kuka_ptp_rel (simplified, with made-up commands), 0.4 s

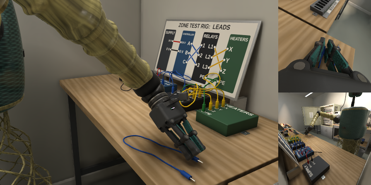R joints 153 73 -4 121 -141 -81 -52, 568 -696 895, 23 -74 -63, -96 -29 0, 10. Torso joints 651. Base. Camera 194 -1133 1230, 42 86 -30, 90 -44 0

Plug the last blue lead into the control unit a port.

PTP_REL {A1 3.20, A2 -3.72, A3 9.15, A4 -1.79, A5 22.91, A6 -10.03, A7 2.57}
GRIP(0.4)
SET_torso({t1 -1.0})
